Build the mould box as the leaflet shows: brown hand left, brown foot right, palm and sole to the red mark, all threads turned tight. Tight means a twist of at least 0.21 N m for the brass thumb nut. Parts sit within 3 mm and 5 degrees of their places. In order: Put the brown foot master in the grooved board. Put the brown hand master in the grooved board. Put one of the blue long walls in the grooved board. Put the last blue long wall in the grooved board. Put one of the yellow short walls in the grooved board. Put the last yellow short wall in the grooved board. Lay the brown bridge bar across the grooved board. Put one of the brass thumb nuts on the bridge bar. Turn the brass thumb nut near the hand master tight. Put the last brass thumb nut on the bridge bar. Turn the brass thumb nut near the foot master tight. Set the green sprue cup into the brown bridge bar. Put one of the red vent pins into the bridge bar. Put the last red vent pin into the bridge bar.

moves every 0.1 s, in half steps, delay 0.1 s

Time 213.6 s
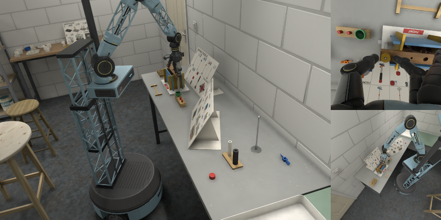C531 R501711735500600499460501592038t500469676i530624657m500530678r470624657e451550686

R500500500500400500500
R500500500500400500500
R500500500500398500500e524512462
R499502499501398501500
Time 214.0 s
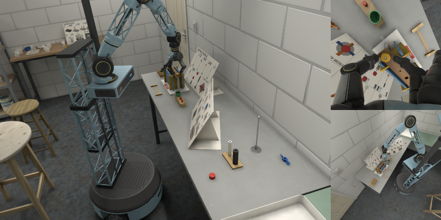C531 R501711735501600498407501537038t500469676i530624657m500530678r470624657e457552678

R499504499501408501500t500503500m500497500
R500504497501426499500t500506500m500494500
R499502501501452499500t500504500m500491500
R499500501500480500500t500504500m500496500
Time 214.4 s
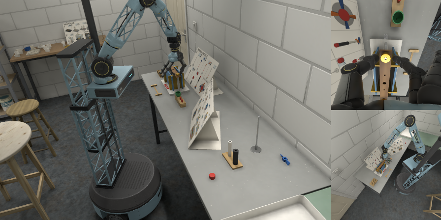C531 R501711735501600499405501469033t500471676i530624657m500528678r470624657e463555669

Rt500499500m500496500
Rt500502499m500497499
Rt500506498i500495504m500490497r500495504
R500500500500524500500t500510497i500493506m500484494r500493506
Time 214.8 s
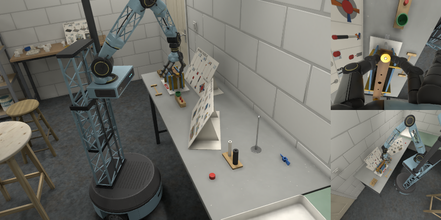C531 R501711735501600499408501461027t500473676i530624657m500523678r470624657e464555668

R500500500500562500500t500511497i500492506m500483494r500492506
R500500500500590500500i500492506r500492506
R500500500500602500500i500492506r500492506e471484548
R500500500500604500500i500492505r500492505
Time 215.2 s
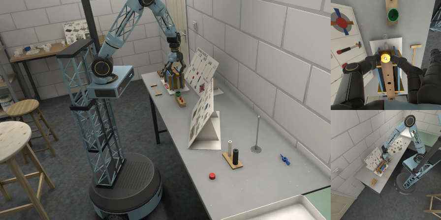C531 R501712735501600499400501500024t500474675i530616664m500521677r470616664e461554673

R500502500499602501500i500492505r500492505
R499502499499592501500t500510497i500492505r500492505
R499500499500574500500i500492505r500492505
R499500499500564500500i500492505r500492505
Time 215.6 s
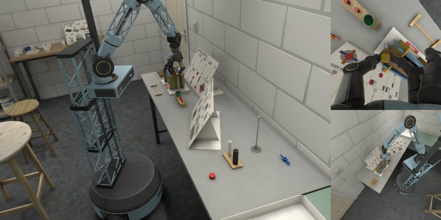C531 R501712735500600499428501569024t500475675i530606670m500521677r470606670e455551682

R499502499500566500500i500492504r500492504
R499502499500568500500t500506498i500498501m500491497r500498501
R499502499499564501500t500501500i500504498m500499500r500504498
R499502499499548501500t500499500i500506497m500501500r500506497
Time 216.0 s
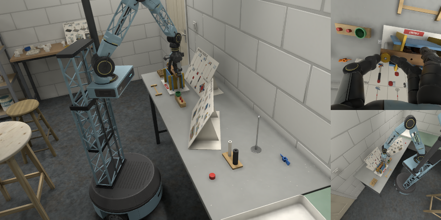C531 R501712735500600499471501596024t500474675i530598675m500522677r470598675e451550688

R500502500500524500500
Rt500499500
Rt500499500m500501500
Rt500496500m500504500
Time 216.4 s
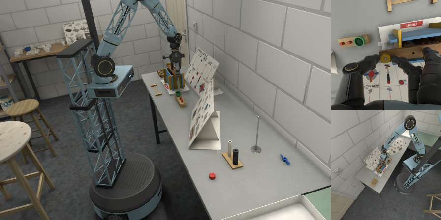C531 R501712735499600499493501600028t500473675i530603672m500524678r470603672e450550690

R500500500500498500500t500495500
R500498497503478500500t500497500i500503498m500504500r500503498e501498493
R500496497503452500500i500512492r500512492
R500496497501438499500i500516489m500502500r500516489
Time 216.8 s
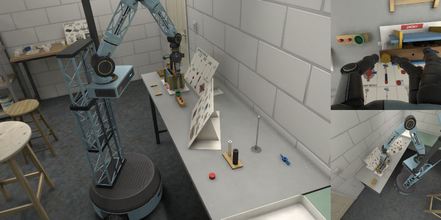C531 R501712735499600500481500598036t500469676i530605671m500528678r470605671e450550689

R501496499501434499500i500514490r500514490
R500498500500442500500i500510492r500510492
R500500500500456500500i500506495r500506495
R500500500500474500500r500504497
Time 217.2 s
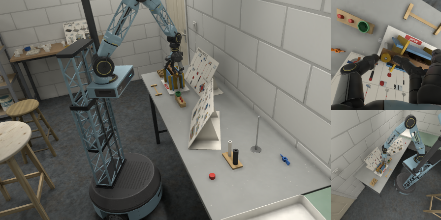C531 R501711735500600500440500580037t500469676i530621660m500529678r470621660e453550684

Ri500502498r500503498
hold
Ri500501499
hold
R500502500504500501500
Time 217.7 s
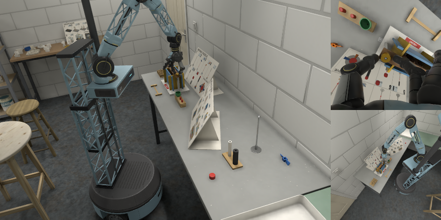C531 R501711735500600500434500575037t500469676i530624657m500529678r470625657e454550682

R500504500506502503500
R499506499504502504500
R499506501
R500506500
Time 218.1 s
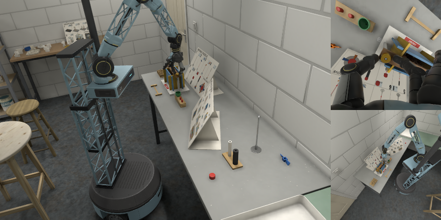C531 R501712735498600502435497576037t500469676i530624657m500529678r470625657e456551680

R501504499
R500500500
hold
Rm500501501
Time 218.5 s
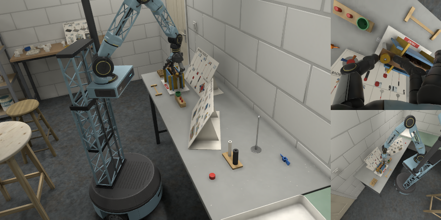C531 R501712735497600503435496576037t500469676i530624657m500529678r470625657e456552680

hold
hold
hold
R500498497499500499500t500502500m500497500
R501496496t500504500m500495500
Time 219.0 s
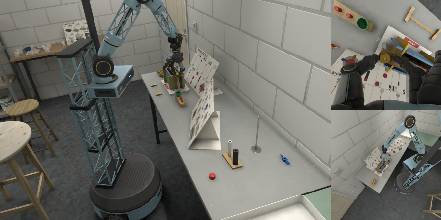C531 R501712735498600503435496576037t500469676i530624657m500529678r470625657e456552680

R500496497499498499500
Rt500504500m500495500
R500500500t500504500m500495500
Rt500504500m500500499
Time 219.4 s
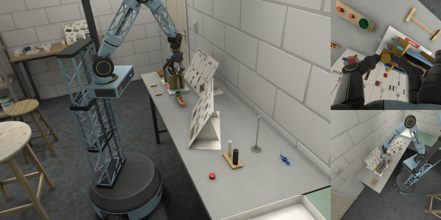C531 R501712735498600502434497575028t500473675i530624657m500524678r470625657e455551681

Rt500502499m500495498
Rt500509497i500496504m500483494r500497503
Rt500516494i500493506m500472489r500493506
Rt500518493i500493506m500469487r500491508
Rt500519493i500492506r500492506
